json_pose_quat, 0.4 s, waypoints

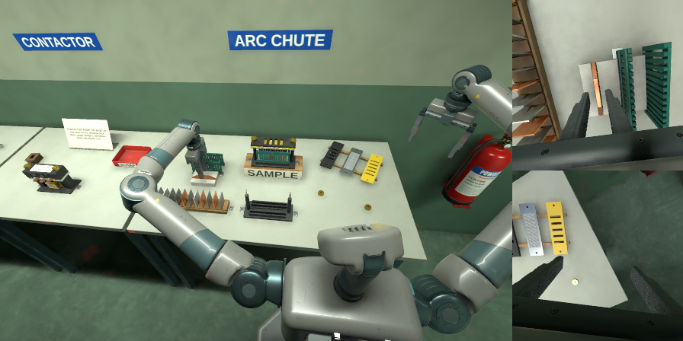R 602 -360 277, 0 0 -100, -58 -81 0, 128. L 586 561 69, 0 0 -100, 100 0 0, 30. Base. Camera -168 157 923, 67 13 -73, 13 -99 -6
{"right": {"position": [0.602, -0.360, 0.277], "rotation": [0.000, -0.952, 0.305, -0.001], "gripper": 0.128}, "left": {"position": [0.586, 0.561, 0.069], "rotation": [0.001, -0.708, -0.706, -0.001], "gripper": 0.030}, "base": [0.000, 0.000, 0.000]}

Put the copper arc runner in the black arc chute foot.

{"right": {"rotation": [0.000, -0.953, 0.302, 0.001]}, "left": {"position": [0.586, 0.561, 0.047]}, "base": [0.000, 0.001, 0.000]}
